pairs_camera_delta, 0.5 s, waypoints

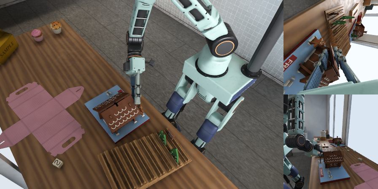R -26 23 943, 3 100 -8, 40 -9 -91, 22. Base. Camera 1690, 0 -62 -78

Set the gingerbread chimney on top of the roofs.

position x=+20 y=-61 z=-58 rotation rx=+1.7 ry=-4.3 rz=-1.6 | base forward=+0 left=+0 turn_left=+0.0
